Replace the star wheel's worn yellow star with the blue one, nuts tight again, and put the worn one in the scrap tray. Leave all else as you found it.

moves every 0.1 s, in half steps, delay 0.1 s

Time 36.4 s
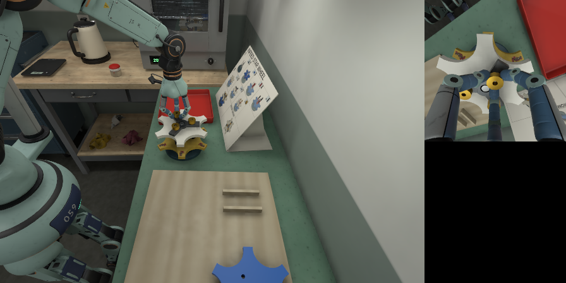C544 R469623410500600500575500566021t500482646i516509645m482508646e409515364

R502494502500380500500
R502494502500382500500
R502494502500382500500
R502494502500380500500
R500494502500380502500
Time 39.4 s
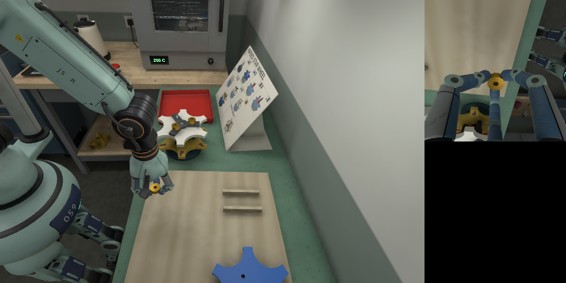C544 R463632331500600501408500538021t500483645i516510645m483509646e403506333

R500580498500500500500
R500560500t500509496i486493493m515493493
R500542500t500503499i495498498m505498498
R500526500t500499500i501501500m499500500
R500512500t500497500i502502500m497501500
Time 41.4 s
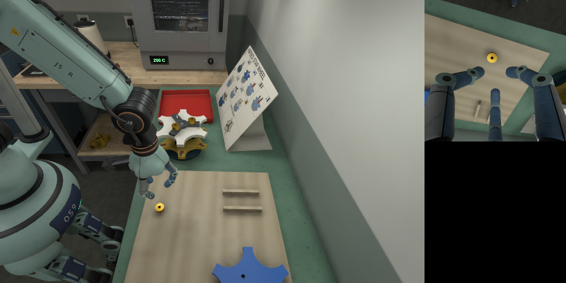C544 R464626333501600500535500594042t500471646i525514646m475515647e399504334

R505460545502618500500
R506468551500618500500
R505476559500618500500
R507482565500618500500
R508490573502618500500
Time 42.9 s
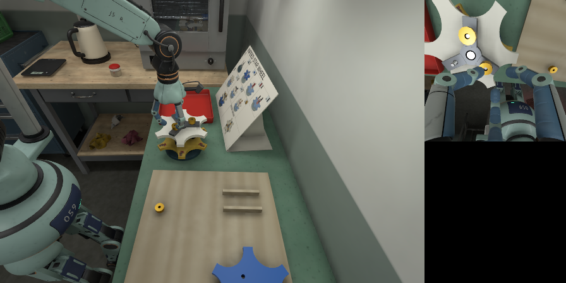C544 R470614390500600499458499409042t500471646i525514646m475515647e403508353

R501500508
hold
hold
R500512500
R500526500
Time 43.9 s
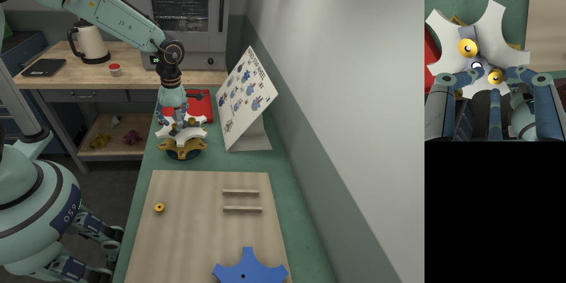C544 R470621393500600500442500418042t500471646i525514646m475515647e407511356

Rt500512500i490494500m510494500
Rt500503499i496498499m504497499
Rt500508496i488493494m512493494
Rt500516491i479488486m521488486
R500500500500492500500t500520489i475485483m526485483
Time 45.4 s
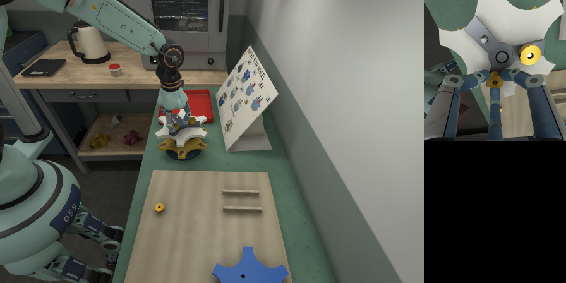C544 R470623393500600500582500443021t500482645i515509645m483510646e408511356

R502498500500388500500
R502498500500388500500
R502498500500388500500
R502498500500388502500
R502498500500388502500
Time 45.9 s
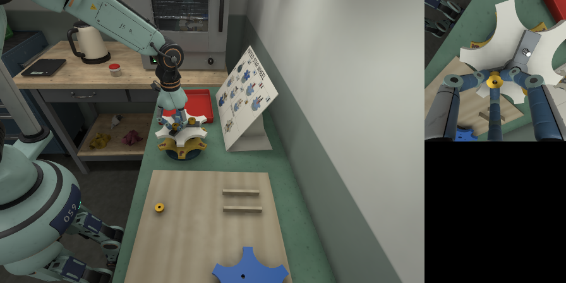C544 R470623393500600500591500542021t500481646i515508645m483509646e407511356

R502498500500388500500
R502498500500388500500
R502498500500388500500
R502498502500390500500
R502498502500390500500
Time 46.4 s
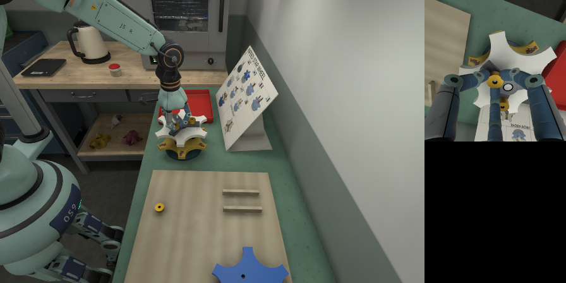C544 R470623393500600500509500600021t500481646i516508645m483509646e407511356

R504498502500388500500t500520490i477488486m523486485
R504498502500390502500
R502498502500390502500
R502498502502390500500t500515492i482490489m518489489
R502498502502392500500t500505498i493496497m506496497
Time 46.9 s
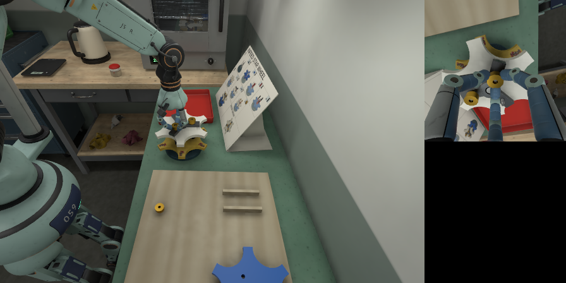C544 R470623393500600500419500559021t500482646i516508646m484509646e408511356

R502498502500402500500t500499500i501500500m499500500
R500498502500438500500t500497500i502501500m497501500
Rt500495500i504501500m496502500
Rt500492500i506503499m494504500
Ri506504500
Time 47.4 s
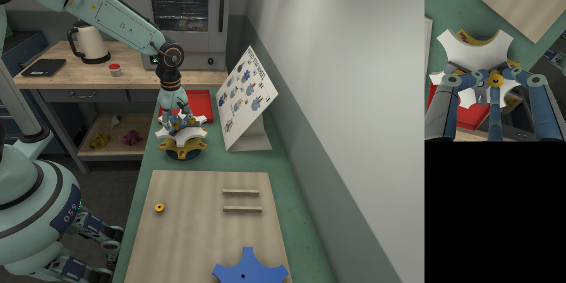C544 R470622393500600500400500495028t500478646i519511646m481511646e407511356

Rt500497500i504503500
R500500500500508500500i501501501
R500500500500550500500
R500500500500594500500
R500500500500616500500m500500501
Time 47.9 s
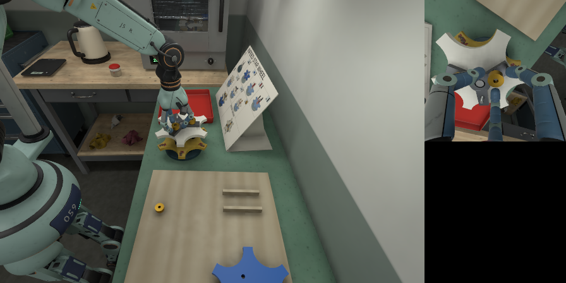C544 R470622393500600500401500510039t500472646i525514647m476514646e407511356

R500500500498620500500
R500500500498620500500
R500500500500620498500
R500500500500620498500
R500500500500620500500
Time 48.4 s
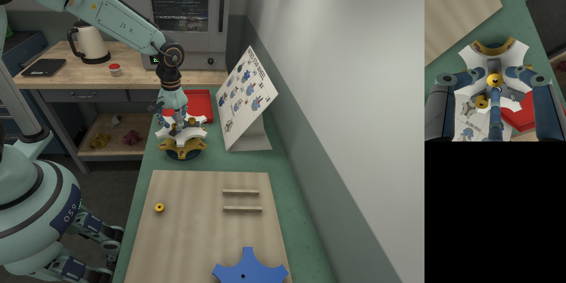C544 R470622393500600500464500593039t500472646i524514647m476514647e407511356

R500500500500620500500t500500501
R502500500500620500500
R500500500500620498500
R500500500500620498500
R500500500500618500500
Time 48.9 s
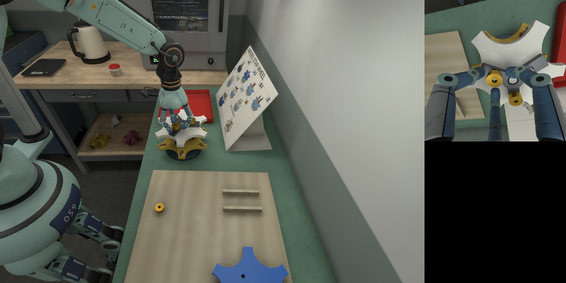C544 R470622393500600500569500572039t500472647i524514647m476514647e407511356

R500500500500620500500
R500500500500620498500
R500500500500622498500
R500500500500620500500
R500500500500620500500
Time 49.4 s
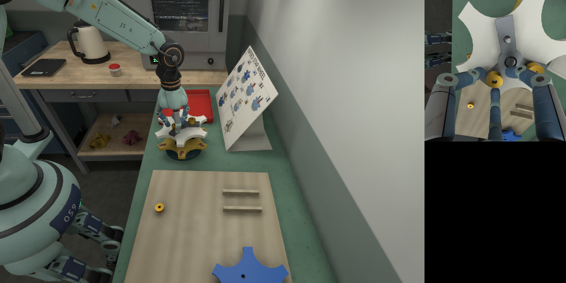C544 R470622393500600500595500470039t500472647i524514647m476514647e407511356

R500500500500620498500
R500500500500620498500
R500500500500620498500
R500500500500618500500
R500500500500618500500
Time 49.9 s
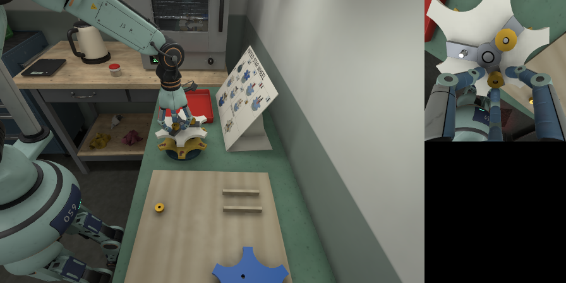C544 R470622393500600500514500401039t500472647i524514647m476514647e407511356

R500500500500612500500t500507500i494497500m506496500
R500500500500570498500t500503499i497499499m503498499
R500500500498526500500t500507497i491495496m509495496
Rt500506500i495497500m505497500
R500500500500500500500t500503501i498499501m503498501
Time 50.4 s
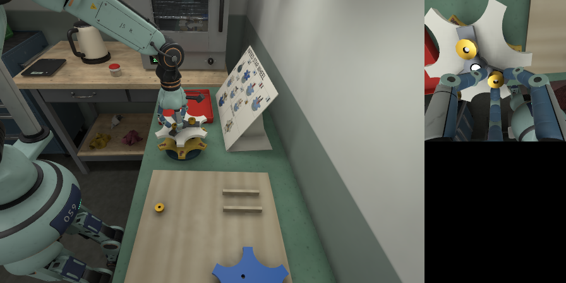C544 R470622393500600500442500418029t500477646i520511646m481511646e407511356

R500500500t500502501i503502501m497502501
Rt500502499i495498498m505497498
Rt500508496i488493494m512493494
Rt500513493i482489490m519489490
Rt500513493i483490490
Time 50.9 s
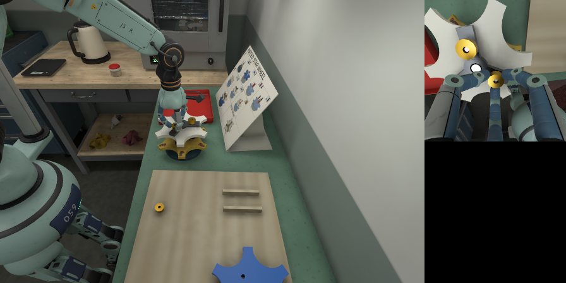C544 R470622393500600500442500418022t500482646i517510646m483510646e407511356

R500500500500492500500t500512494
R500500500500454500500i483491491
R500498500500412500500
R500498500500394500500
R500500500500388500500
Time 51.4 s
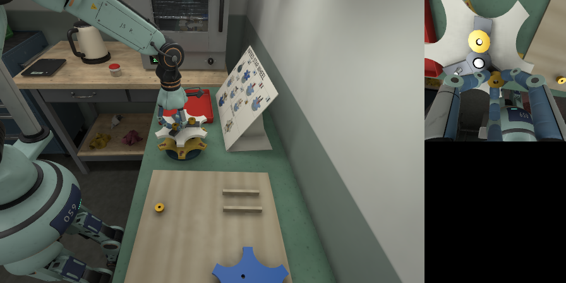C544 R470622393500600500482500402021t500483645i516510645m483509646e407511356

R500500500500388502500
R502498500500388502500
R502498500500390502500
R502500500502388500500i485490491m519493490
R502500500502388500500
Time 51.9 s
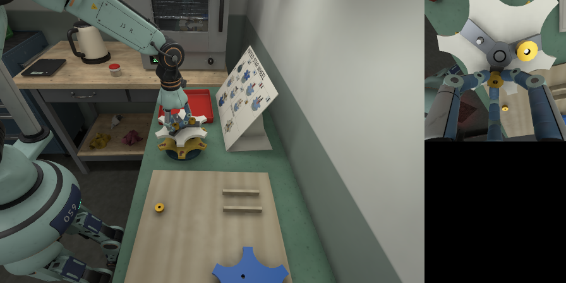C544 R470622393500600500575500434021t500482645i516510645m482508646e407511356

R502498500500388500500
R502500500500388500500
R502500500500388500500
R502498502500390502500
R502498502500388502500
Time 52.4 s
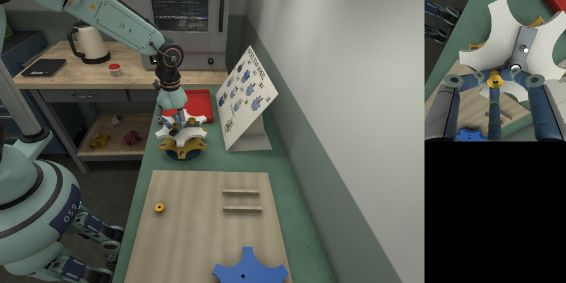C544 R470622393500600500595500533021t500482646i517508645m483508646e407511356

R502500502500388500500
R502500502500388500500
R502498502500388500500
R502500502500390502500
R502500502500388502500
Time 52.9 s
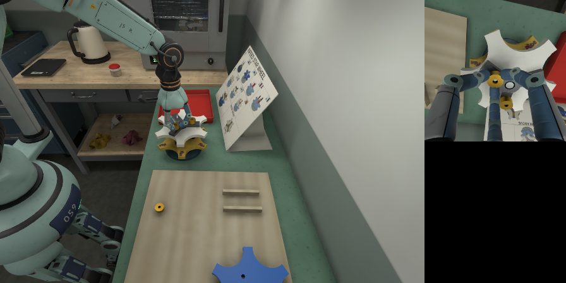C544 R470622393500600500520500598021t500482646i517508645m483508646e407511356

R502498502500390500500
R502498502502388500500
R500500502500388500500
R500500502500390500500
R500498502500390502500t500510496i487494494m513494494
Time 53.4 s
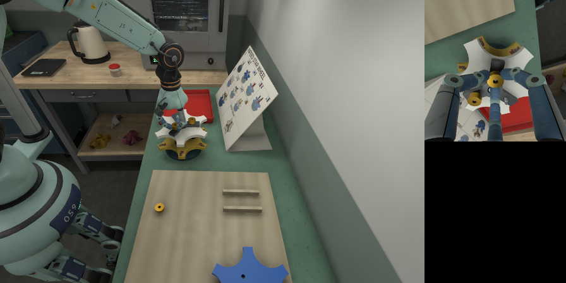C544 R470622393501600500426501567021t500482646i517508645m484509645e407511356

R500498502500392502500t500503498i495498498m504498498
R500498502500402500500t500499500i501500500m499501500
R500498500500440500500t500497500i503501500m497502500
R500500500500478500500t500495500i504502500m496502500
Rt500492500i505504500m494504500
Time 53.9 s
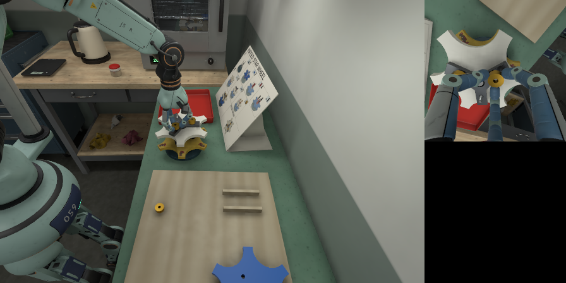C544 R470622393500600500400500497025t500480646i519510646m482510646e407511356

R500500500t500494501m495503501
R500500500500510500500
R500500500500550500500m499501501
R500500500500594500500
R500500500500616498500i500501501
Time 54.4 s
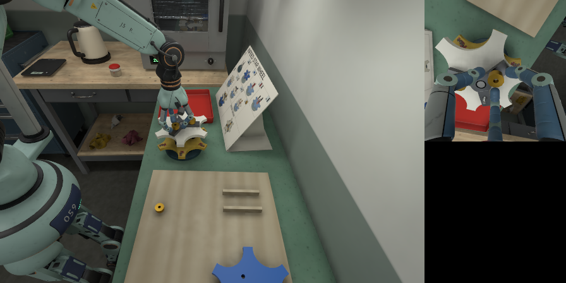C544 R470622393500600500402500520039t500472647i524513646m476513647e407511356

R500500500500620498500
R500500500500622500500
R500500500500620500500
R500500500500620500500
R500500500500618498500
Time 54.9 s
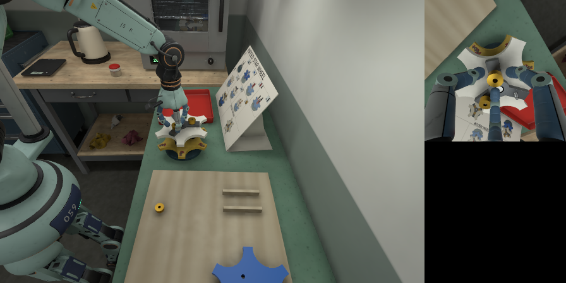C544 R470622393500600500475500597039t500472647i524514647m476514647e407511356

R500500500500618498500
R500500500500622500500
R500500500500620500500
R500500500500620500500
R500500500500620498500
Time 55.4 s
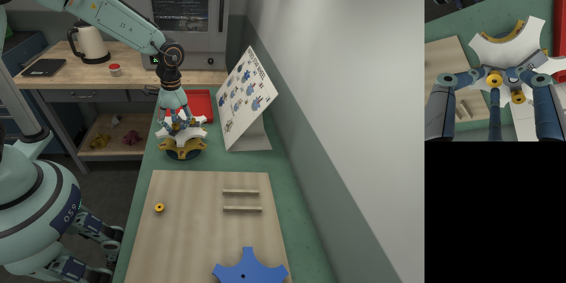C544 R470622393500600500576500565039t500472647i524514647m476514647e407511356

R500500500500620498500
R500500500500618500500
R500500500500618500500
R500500500500620498500
R500500500500620498500
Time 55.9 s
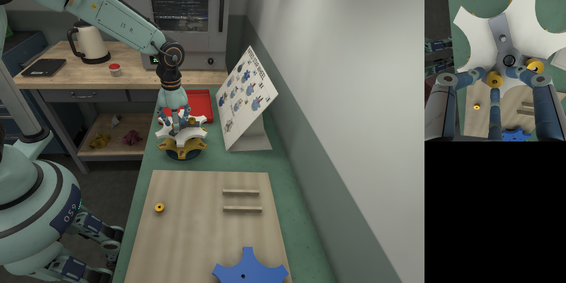C544 R470622393500600500592500460039t500472647i524514647m476514647e407511356

R500500500500620500500
R500500500500620500500
R500500500500620498500
R500500500500622498500
R500500500500620498500
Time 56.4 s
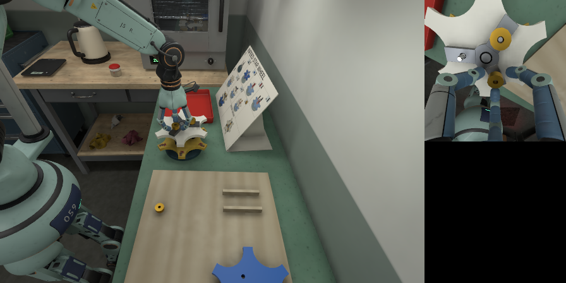C544 R470622393500600500504500400039t500472647i524514647m476514647e407511356

R500500500500612500500t500506500i494496500m506497500
R500500500500568500500t500503500i498498499m502499499
Rt500507498i491495497m509495497
R500500500500504500500t500505500i495497500m505497500
Ri497498501m503498501
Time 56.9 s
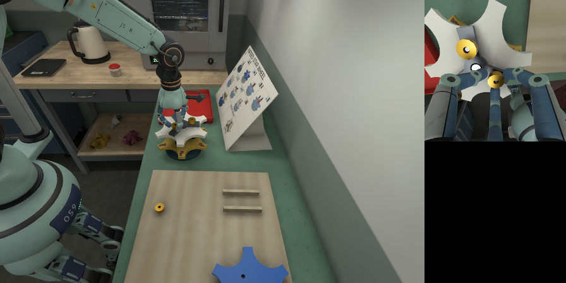C544 R470622393500600500442500418027t500478646i519511646m482511646e407511356

Rt500503501i502501501m497502501
R500502500500492500500t500502499i496498498m504498498
R500502500500452500500t500507496i488493494m512493494
R500500500500412500500t500512494i482490491m518490491
R500500500500392500500t500510495i486491492m514493493
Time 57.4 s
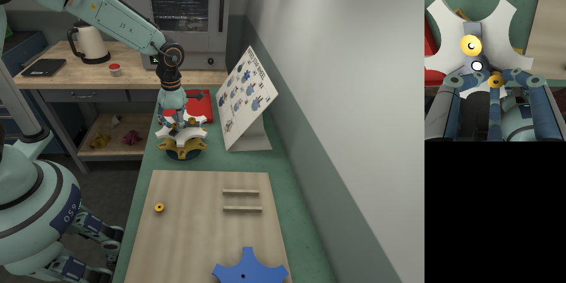C544 R470622393500600500463500407022t500482646i517511646m482509646e407511356

R500500500500390500500t500511495i485490492m516493492
R500498500500390500500t500512495i484489491m518493491
R500498500500390502500t500513494i483488490m519492490
R502500500500388502500
R502500500500388500500m519493490
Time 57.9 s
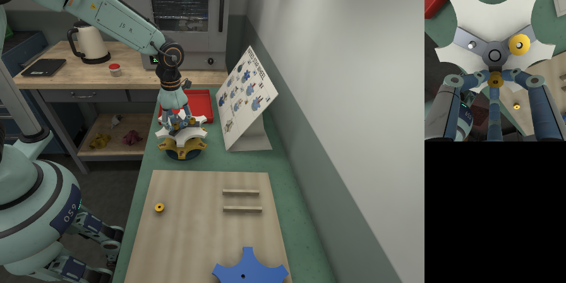C544 R470622393500600500560500420021t500482646i516510646m482508646e407511356

R502498500500388500500
R502498500500390500500
R502500500500388500500
R502500500500388500500i484488490m520494490
R502498500500388502500
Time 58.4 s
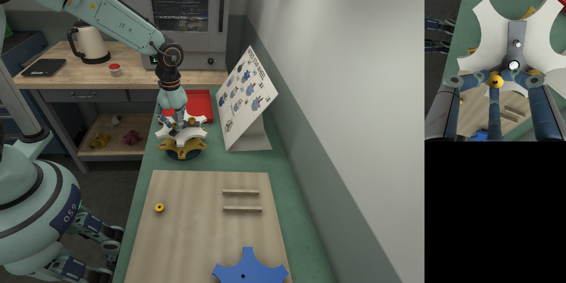C544 R470622393501600500599499512021t500482646i516510646m483508646e407511356

R502498500500388502500
R502500502500390500500
R502500502500388500500
R502498502500390502500t500514493m519495491
R502500502500390502500
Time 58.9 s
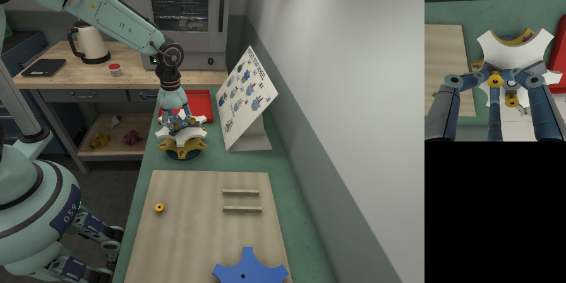C544 R470622393500600500539500592021t500481646i517509646m483508646e407511356

R502500502500390500500
R500498502502388500500
R500498502500388500500m517493492
R500500502500386500500
R500500502500388500500
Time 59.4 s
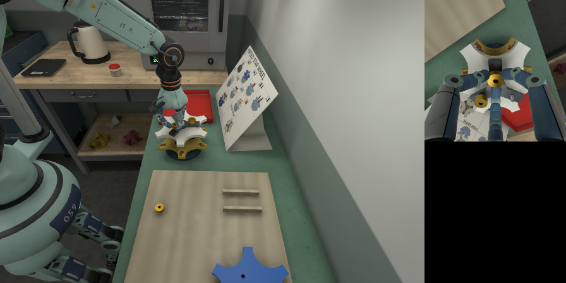C544 R470622393500600500441500581021t500482646i518509646m485510646e407511356

R500498500500390502500t500511495i486491493m512495494
R500498500500392502500t500504498i495497498m504498498
R500498500500402500500t500499500i501500500m499500500
R500498500500438500500t500496500i502501500m498501500
Rt500495500i504502500m497503500
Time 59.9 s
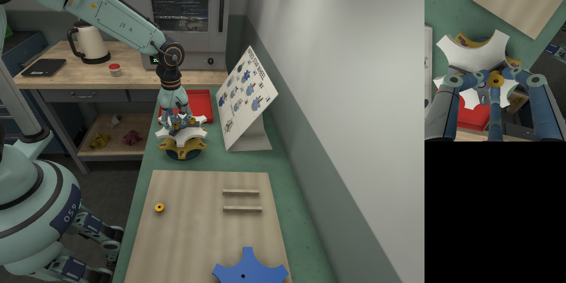C544 R470622393500600500400500499024t500480646i519510647m483510646e407511356

Rt500492501i506504500m493505500
Rt500494501i504503500m494504500
Ri502502500m496502500
R500500500500508500500m498500500
R500500500500550500500
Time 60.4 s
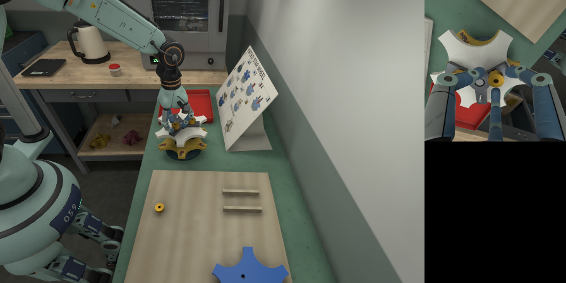C544 R470622393500600500400500496039t500472647i524513647m477514646e407511356

R500502500500594498500
R500502500500614498500
R500500500500620500500
R500500500500620500500
R500500500500622500500
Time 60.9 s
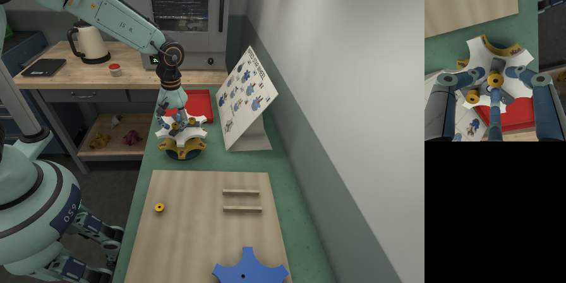C544 R470622393500600500436500577039t500472647i524514647m476514646e407511356

R500500500500618500500
R500500500500620498500
R500500500500620498500
R500500500500618500500
R500500500500618500500
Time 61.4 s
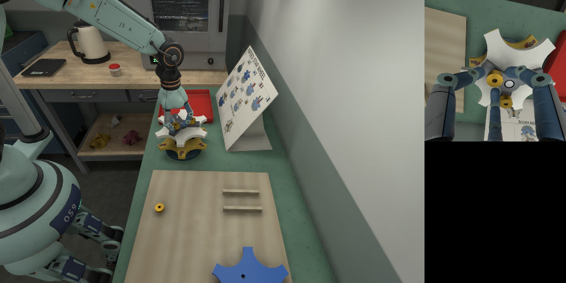C544 R470622393501600500541500591039t500472647i524514647m476514646e407511356

R500500500500620500500
R500500500500620500500
R500500500500620498500
R500500500500620498500
R500500500500618500500
